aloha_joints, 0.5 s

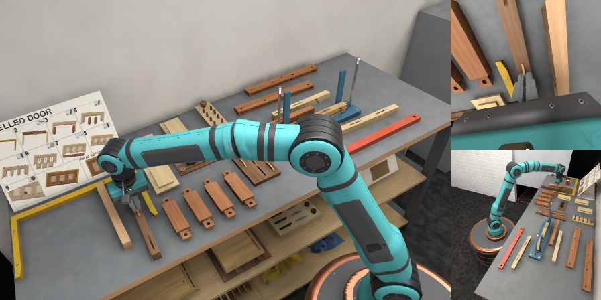R joints -57 24 81 0 75 50, 509 693 45, 0 0 -100, -12 99 0, 3. Base. Camera -309 616 915, 72 -22 -66, -35 -93 -8
[-0.996, 0.412, 1.411, 0.000, 1.315, 0.878, 0.02, 0.000, 0.000, 0.000]

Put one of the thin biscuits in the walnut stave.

[-0.996, 0.411, 1.412, 0.000, 1.316, 0.878, 0.16, 0.000, 0.000, 0.000]
